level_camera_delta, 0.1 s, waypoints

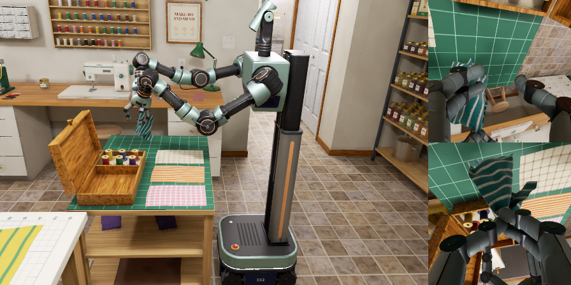R -340 506 1582, 6 88 -48, 99 -10 -5, 0, tips 0 1 143, 12 7 146, -12 13 145. L -349 531 1476, -37 88 29, -93 -31 -21, 36, tips 0 27 145, 12 -26 147, -12 -26 146. Base. Camera 1582, 1 40 92, 100 -3 0

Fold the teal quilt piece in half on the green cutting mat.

R500500501501500500500t500507496i500493496m500495498 L500500501500500500501t500500500i500500500m500500500 B499500500
